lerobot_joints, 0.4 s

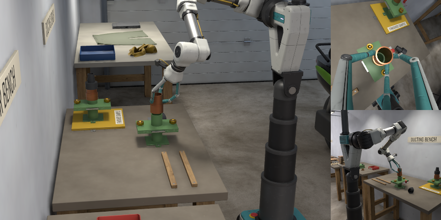R joints 109 6 -130 110 85 -83 -110, 547 -78 1016, 27 -52 -81, -87 -50 3, 40, tips 0 -41 201, 16 12 202, -13 12 201. Torso joints 476. Camera 921 1996 1707, -18 -93 -33, -98 19 0
{"j1.pos": 109.1, "j2.pos": 5.6, "j3.pos": -129.5, "j4.pos": 110.1, "j5.pos": 84.7, "j6.pos": -83.0, "j7.pos": -110.1, "grip.pos": 23, "thumb_x.pos": 0.0, "thumb_y.pos": -41.1, "thumb_z.pos": 200.5, "index_x.pos": 16.4, "index_y.pos": 11.7, "index_z.pos": 202.2, "middle_x.pos": -13.3, "middle_y.pos": 12.1, "middle_z.pos": 200.9, "t1.pos": 476.0}

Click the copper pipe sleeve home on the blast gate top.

{"j1.pos": 108.5, "j2.pos": 5.7, "j3.pos": -129.7, "j4.pos": 109.8, "j5.pos": 84.2, "j6.pos": -83.0, "j7.pos": -109.8, "grip.pos": 15, "thumb_x.pos": 0.0, "thumb_y.pos": -13.6, "thumb_z.pos": 195.1, "index_x.pos": 7.4, "index_y.pos": -9.6, "index_z.pos": 195.8, "middle_x.pos": -3.7, "middle_y.pos": -8.6, "middle_z.pos": 194.4, "t1.pos": 476.1}
